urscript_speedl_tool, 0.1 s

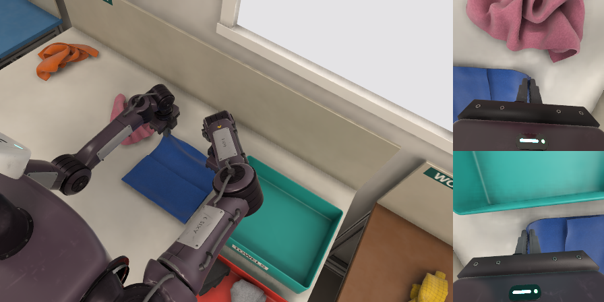R 93 998 578, 4 100 5, -56 6 -82, 4. L -108 993 719, 4 100 6, 57 -7 82, 4. Base. Camera 1872, 10 83 55, 99 -12 0

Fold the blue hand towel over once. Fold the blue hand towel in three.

speedl(in_tool([0.009, 0.047, -0.069, 0.19, 0.02, -0.08]), a=5) # right
rq_move(252) # right
speedl(in_tool([0.004, -0.053, -0.078, -0.23, 0.03, -0.01]), a=5) # left
rq_move(252) # left
set_base([0.000, 0.000, 0.00])
